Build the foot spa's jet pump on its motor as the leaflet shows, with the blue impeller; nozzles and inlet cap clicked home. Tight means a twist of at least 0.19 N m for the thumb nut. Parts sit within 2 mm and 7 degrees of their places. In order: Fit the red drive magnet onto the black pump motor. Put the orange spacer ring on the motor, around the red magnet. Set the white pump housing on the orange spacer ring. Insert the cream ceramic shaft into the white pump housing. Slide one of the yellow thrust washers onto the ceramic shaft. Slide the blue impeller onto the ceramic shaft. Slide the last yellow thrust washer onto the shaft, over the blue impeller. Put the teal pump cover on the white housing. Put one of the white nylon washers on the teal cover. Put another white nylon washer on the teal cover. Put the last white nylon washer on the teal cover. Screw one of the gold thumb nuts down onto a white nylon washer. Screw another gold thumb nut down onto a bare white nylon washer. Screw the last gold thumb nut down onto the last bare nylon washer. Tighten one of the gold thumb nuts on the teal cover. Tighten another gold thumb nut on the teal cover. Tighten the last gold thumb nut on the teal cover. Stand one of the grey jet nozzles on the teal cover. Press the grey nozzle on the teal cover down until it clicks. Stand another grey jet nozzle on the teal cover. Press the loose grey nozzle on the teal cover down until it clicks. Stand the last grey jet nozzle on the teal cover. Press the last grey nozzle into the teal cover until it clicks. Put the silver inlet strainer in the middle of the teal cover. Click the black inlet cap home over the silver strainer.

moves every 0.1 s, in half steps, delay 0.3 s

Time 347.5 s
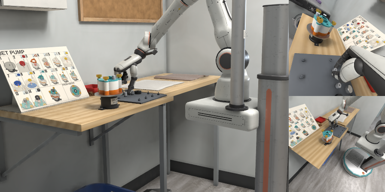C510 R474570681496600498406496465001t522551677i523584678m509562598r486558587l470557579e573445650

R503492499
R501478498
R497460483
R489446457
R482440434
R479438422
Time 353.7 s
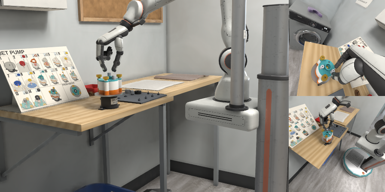C510 R460535635495600498406495465002t521549677i522584679m509562605r486557594l470555584e589440635

Rt500505500i501493500
R501498498t500505500
Rt500505498i501494498
Rt501514496i502486495m500500497r500501497l500501498
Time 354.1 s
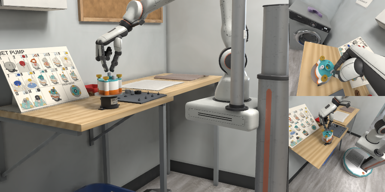C510 R460535635495600498406495465000t522555677i523577679m509562605r486557594l470555584e589440635

R502500501t502520493i503480492m500500495r500500496l501500496
R502504501t501512496i502488496r500500496l502501496
R502508501t500503499i501496499m500500495r500500496l501501496
R504510502i501496499m500500496r500500496l500500496
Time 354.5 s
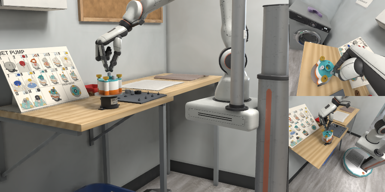C510 R460535634495600498406495465000t521559677i523574678m509562602r486557591l470556582e588440635

R503510504t500503499i500496499m500500496r500500496l500500497
R501512503t502515494i503484494r499502498l500501499
R502514501t502514495
R503516499t501510497i501490497m500500501
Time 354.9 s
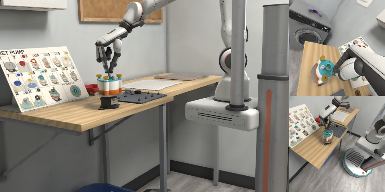C510 R460537635495600498406495465000t521558677i523575679m509562596r487557586l470556577e588440635

R503518499t501511497i501489496r500500501l500499501
Ri501488496
Rt501505499i500498499m500500502r500500502l501499502
Rt501504500i499500500m500500504r500500503l501499503
